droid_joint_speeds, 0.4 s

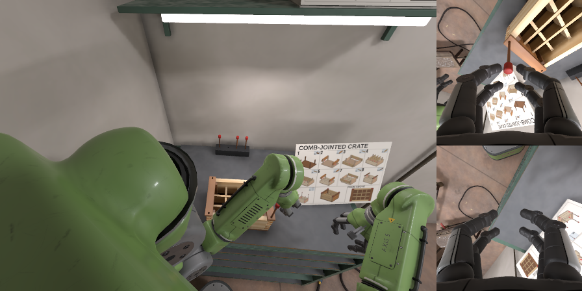R joints -15 2 69 37 127 138 65, 545 -76 166, 0 0 -100, 23 97 0, 38, tips 18 -27 147, 18 27 147, -18 26 147, -18 -26 146. L joints -11 -41 77 96 119 147 37, 431 138 247, 34 -4 -94, 7 100 -1, 24, tips 19 19 147, 18 -21 147, -18 -19 146, -18 19 147. Torso joints 840. Base. Head 50 46. Camera 86 62 808, 45 53 -72, 76 -65 0

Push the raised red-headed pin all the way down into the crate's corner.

[0.00, 0.00, 0.00, 0.00, 0.00, 0.00, 0.00, 0.70, 0.000, 0.000, 0.000, 0.000, 0.000, 0.000, 0.000, 0.000, 0.000, 0.000, 0.000, 0.000, -0.08, -0.05, 0.27, -0.15, -0.17, 0.18, -0.09, 0.82, 0.000, 0.000, 0.000, 0.000, 0.000, 0.000, 0.000, 0.000, 0.000, 0.000, 0.000, 0.000, 0.000, 0.000, 0.000, 0.000, 0.00, 0.00]
